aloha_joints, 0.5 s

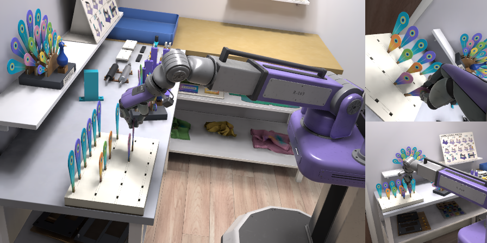R joints -26 103 123 -22 -73 18, 685 243 97, -1 -21 -98, 100 9 -3, 0, tips 15 40 122, 23 53 121, 6 52 123, -8 28 67, -16 30 58. Torso joints 493. Base. Camera 535 1206 698, 1 -86 -51, -99 -7 11
[-0.457, 1.799, 0.123, -0.387, -1.280, 0.306, 0.00, 0.015, 0.040, 0.122, 0.023, 0.053, 0.121, 0.006, 0.052, 0.123, -0.008, 0.028, 0.067, -0.016, 0.030, 0.058, 0.493, 0.000, 0.000, 0.000]

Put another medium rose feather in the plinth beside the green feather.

[-0.305, 1.887, 0.107, -0.235, -1.286, 0.089, 0.00, 0.017, 0.054, 0.116, 0.022, 0.046, 0.118, 0.006, 0.045, 0.119, -0.008, 0.029, 0.063, -0.016, 0.031, 0.057, 0.493, 0.000, 0.000, 0.000]
